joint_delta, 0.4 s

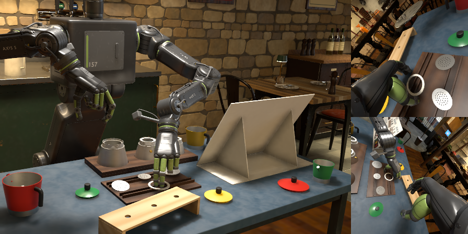R joints 82 67 -73 108 96 -63 -11, 474 -246 253, 0 0 -100, 64 77 0, 55, tips 15 11 125, 24 82 125, 7 82 125, -10 40 66, -22 39 60. L joints 67 19 -91 87 45 -49 40, 519 -38 45, 1 -1 -100, -77 64 -2, 73, tips 15 -2 125, 24 -91 125, 7 -91 125, -10 -40 66, -22 -39 60. Torso joints 474. Base. Camera 1501 -795 567, -75 61 -26, 62 78 6

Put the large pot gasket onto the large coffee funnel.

R500500500500500500500501i500500500r500500500l500500501 L480494496484476517504499t500498500i500502500m500502500r500500500l501500499 B500500500
